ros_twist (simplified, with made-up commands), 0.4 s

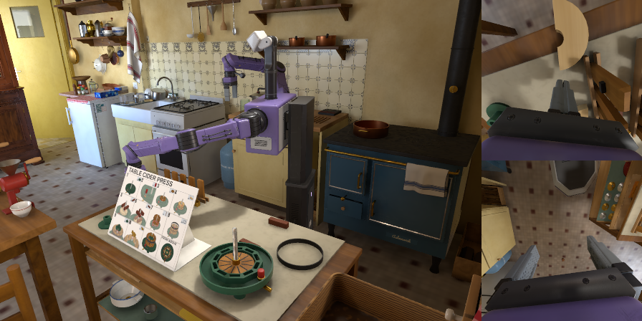R 371 -207 422, 0 0 -100, 0 100 0, 94. L 592 447 72, 0 0 -100, -68 -73 0, 1. Base. Camera -519 1656 794, 39 -85 -35, -92 -40 -4

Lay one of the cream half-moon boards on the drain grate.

right_twist: {linear: {x: 0.000, y: 0.000, z: 0.000}, angular: {x: 0.00, y: 0.00, z: 0.00}}
right_gripper: {position: 0.094}
left_twist: {linear: {x: -0.033, y: 0.008, z: 0.139}, angular: {x: -0.02, y: -0.01, z: -1.10}}
left_gripper: {position: 0.084}
cmd_vel: {linear: {x: 0.000, y: 0.000}, angular: {z: 0.000}}
